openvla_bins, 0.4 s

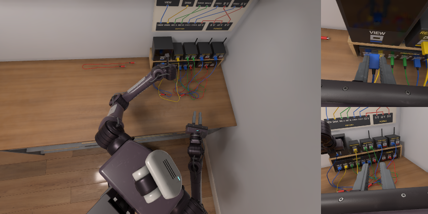R 210 40 962, 14 -90 42, 98 18 6, 20. L 21 -286 1152, -18 -44 88, 98 -8 16, 19. Base. Camera 1149, 12 -32 -94

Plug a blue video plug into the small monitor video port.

128 128 128 128 128 128 47 126 115 134 127 128 130 0 128 128 128
